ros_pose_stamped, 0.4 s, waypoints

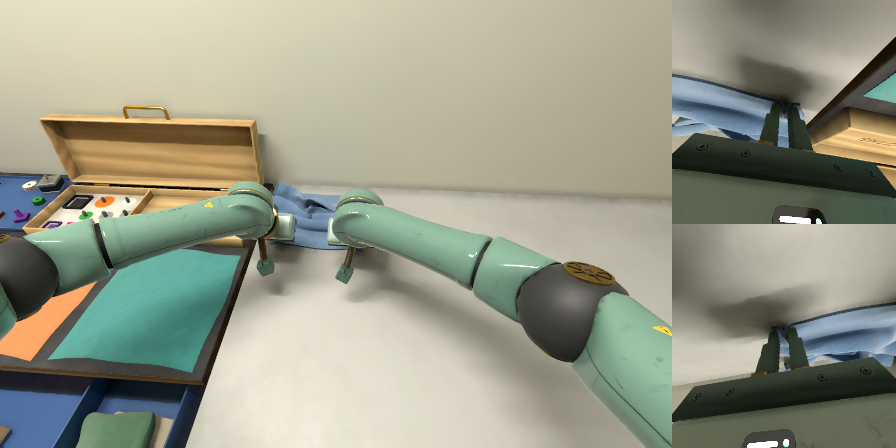R 656 41 819, 55 4 -84, -7 100 0, 13. L 647 219 819, 54 3 -84, -6 100 0, 13. Base. Head 9 43. Camera 167 13 1331, 72 11 -68, 15 -99 0
right_pose: {position: {x: 0.6557, y: 0.0408, z: 0.8186}, orientation: {x: -0.032, y: 0.958, z: 0.009, w: 0.286}}
right_gripper: {position: 0.0135}
left_pose: {position: {x: 0.6467, y: 0.2194, z: 0.8190}, orientation: {x: -0.031, y: 0.958, z: 0.009, w: 0.284}}
left_gripper: {position: 0.0132}
base: {forward: 0.0000, left: 0.0000, turn_left: 0.000}
head: {pan: 0.152, tilt: 0.751}

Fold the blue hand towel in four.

right_pose: {position: {x: 0.6559, y: 0.0453, z: 0.8168}, orientation: {x: -0.032, y: 0.958, z: 0.008, w: 0.285}}
right_gripper: {position: 0.0055}
left_pose: {position: {x: 0.6471, y: 0.2141, z: 0.8177}, orientation: {x: -0.032, y: 0.958, z: 0.009, w: 0.284}}
left_gripper: {position: 0.0068}
